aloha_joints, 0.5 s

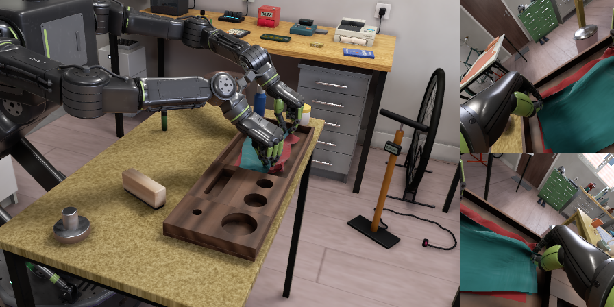R joints 84 10 -90 58 -130 55 -118, 697 -20 35, 14 8 -99, 99 0 14, 0, tips 16 37 124, 16 54 124, 6 45 63, -10 43 56, -22 42 51. L joints 80 31 -81 69 53 -53 48, 697 179 37, 14 -8 -99, -99 0 -14, 0, tips 15 -38 124, 17 -53 123, 7 -45 63, -10 -43 56, -22 -42 51. Torso joints 290. Base. Camera 907 -944 574, -28 83 -48, 94 35 5
[1.391, 0.548, -1.421, 1.200, 0.918, -0.921, 0.834, 0.00, 0.015, -0.038, 0.124, 0.017, -0.053, 0.123, 0.007, -0.045, 0.063, -0.010, -0.043, 0.056, -0.022, -0.042, 0.051, 1.471, 0.180, -1.575, 1.019, -2.272, 0.967, -2.056, 0.00, 0.016, 0.037, 0.124, 0.016, 0.054, 0.124, 0.006, 0.045, 0.063, -0.010, 0.043, 0.056, -0.022, 0.042, 0.051, 0.290, 0.000, 0.000, 0.000]

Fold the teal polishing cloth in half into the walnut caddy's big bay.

[1.384, 0.546, -1.419, 1.192, 0.907, -0.904, 0.838, 0.00, 0.017, -0.052, 0.119, 0.018, -0.043, 0.120, 0.007, -0.045, 0.063, -0.010, -0.043, 0.056, -0.021, -0.042, 0.051, 1.464, 0.176, -1.579, 1.010, -2.289, 0.949, -2.045, 0.00, 0.017, 0.051, 0.119, 0.018, 0.042, 0.119, 0.006, 0.045, 0.063, -0.011, 0.043, 0.056, -0.021, 0.041, 0.052, 0.290, 0.000, 0.000, 0.000]
